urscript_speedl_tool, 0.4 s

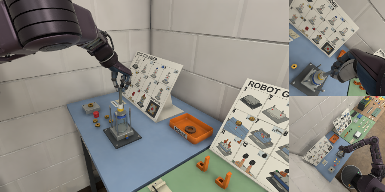R -92 259 603, -8 100 -5, 83 9 54, 3, tips 13 28 104, 20 42 106, 4 44 105, -9 36 47, -18 35 43. Base. Camera 1328, 0 44 90, 100 1 0

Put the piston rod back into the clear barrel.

speedl(in_tool([0.001, -0.016, 0.068, -0.17, 0.00, 0.00]), a=5)
rq_move(255)
set_thumb([0.000, 0.000, 0.000])
set_index([0.000, 0.000, 0.000])
set_middle([0.000, 0.000, 0.000])
set_ring([0.000, 0.000, 0.000])
set_little([0.000, 0.000, 0.000])
set_base([0.000, 0.000, 0.000])
